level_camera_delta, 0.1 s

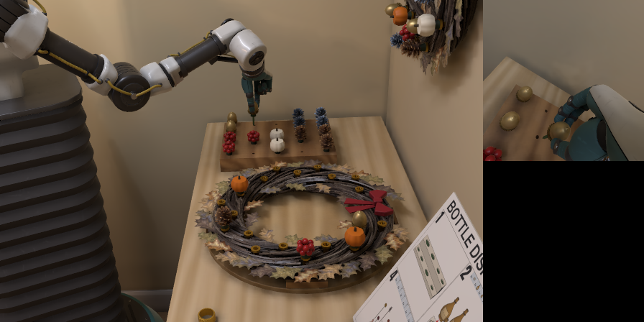R -5 630 1490, 0 100 0, 16 0 99, 19, tips 15 30 124, 24 64 126, 6 64 125, -10 40 59, -21 40 54. Base. Camera 721, -3 47 88, 100 6 0

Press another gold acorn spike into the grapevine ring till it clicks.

R509469456500509500485t504527490i498484494m499485494r500501498l500500499 B500500500
